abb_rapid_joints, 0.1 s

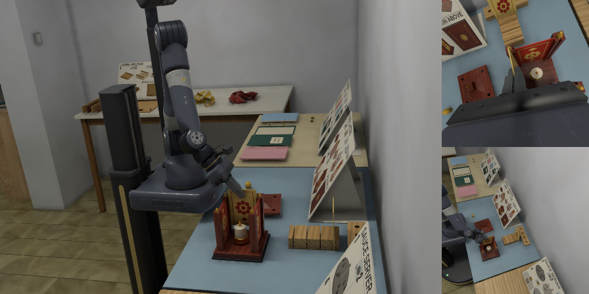R joints 57 16 132 -104 -33 -126, 320 -179 162, 62 3 -78, 4 -100 0, 1. Torso joints 528. Base. Camera 695 -1394 777, -31 89 -34, 95 30 -10
MoveAbsJ [56.7,16.5,132.5,-104.0,-33.4,-126.1], vmax, fine, tool0;
g_MoveTo 1.5;
Set_torso [527.8];
Set_base [0.0,0.0,0.0];

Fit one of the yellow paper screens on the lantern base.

MoveAbsJ [56.4,20.1,133.2,-96.8,-32.1,-134.5], vmax, fine, tool0;
g_MoveTo 0.5;
Set_base [-0.2,0.0,0.0];
